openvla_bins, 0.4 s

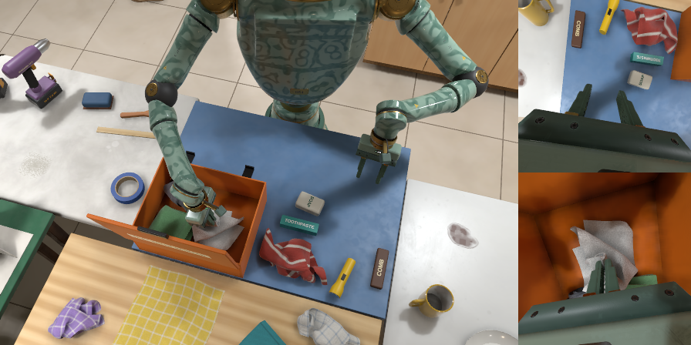R -147 147 1398, 22 51 83, -28 85 -45, 4. L 317 10 1316, -12 75 65, -93 -31 18, 46. Base. Camera 1368, -2 -48 -88

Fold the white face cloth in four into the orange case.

144 118 104 129 126 127 5 128 128 128 128 128 128 106 128 128 128
